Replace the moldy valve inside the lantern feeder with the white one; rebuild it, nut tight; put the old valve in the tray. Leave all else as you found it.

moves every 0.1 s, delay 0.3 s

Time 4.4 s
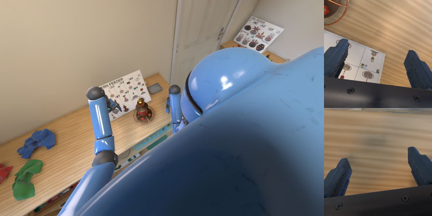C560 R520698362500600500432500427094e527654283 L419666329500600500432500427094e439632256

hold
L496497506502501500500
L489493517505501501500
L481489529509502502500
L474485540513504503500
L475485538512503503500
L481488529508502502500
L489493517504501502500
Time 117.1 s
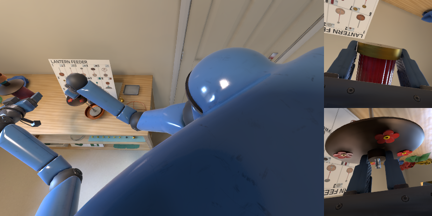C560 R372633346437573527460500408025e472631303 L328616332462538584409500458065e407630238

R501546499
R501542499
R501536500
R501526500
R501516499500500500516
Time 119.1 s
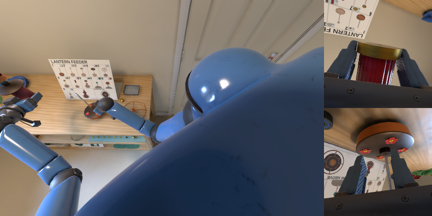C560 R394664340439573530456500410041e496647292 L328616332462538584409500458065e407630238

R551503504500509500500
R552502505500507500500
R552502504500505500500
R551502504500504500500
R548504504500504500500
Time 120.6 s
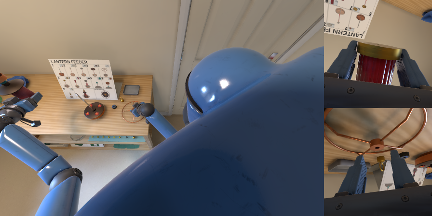C560 R450670344448573544436500423041e539653269 L328616332462538584409500458065e407630238

R489515509
R495508505
R499501501
hold
R501499499500500501474
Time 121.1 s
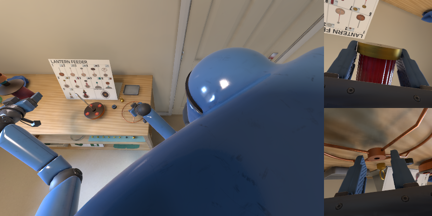C560 R444678348448573544436500423041e535653272 L328616332462538584409500458065e407630238

hold
hold
hold
hold
hold
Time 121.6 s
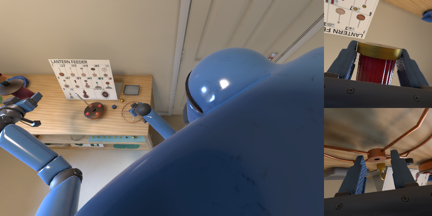C560 R444678349447573544436500423041e534653273 L328616332462538584409500458065e407630238

hold
hold
R499486500
R497472500
R491461499500501499500
R483454499
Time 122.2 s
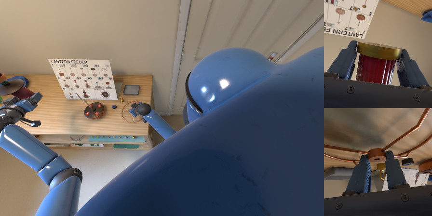C560 R444677349448573544436500423027e534653273 L328616332462538584409500458065e407630238

R475452499500501500500
R469454499
R467455499500501500500
R468455499500502500500
R469454499500502501500
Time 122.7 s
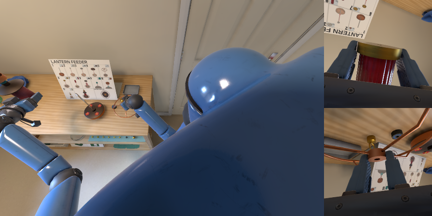C560 R435654348449573545435500424027e523654282 L328616332462538584409500458065e407630238

R469454500500502501500
R467456500500502500500
R463460499500502500500
R458466499
R455472499501501501500
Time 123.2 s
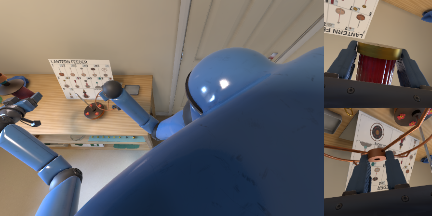C560 R417629348450573546432500427027e497647295 L328616332462538584409500458065e407630238

R452478498501501501500
R450483497500501500500
R451490497500501500500
R454497497
R465507498
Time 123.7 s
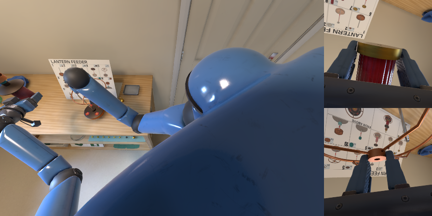C560 R392614348452573548430500429027e472632300 L328616332462538584409500458065e407630238

R479515499500500501500
R491520499
R499520500
R501512500
R501504500
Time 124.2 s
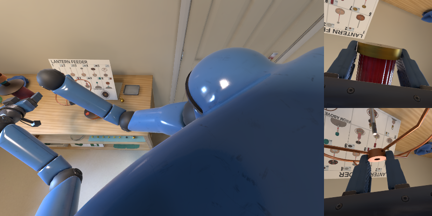C560 R373616347452573548429500430027e462621299 L328616332462538584409500458065e407630238

hold
hold
R501503499
R501506499
R501507500
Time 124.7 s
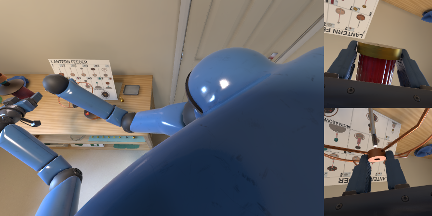C560 R372621347452573548429500430027e463624299 L328616332462538584409500458065e407630238

R501507500
hold
R501500499
R501499499
hold
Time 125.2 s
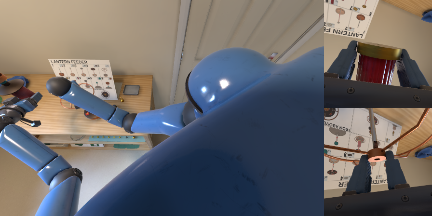C560 R372625347452573548429500430027e464625298 L328616332462538584409500458065e407630238

R501501500
R501511500
R501524500
R501539499
R500549499
R501553499
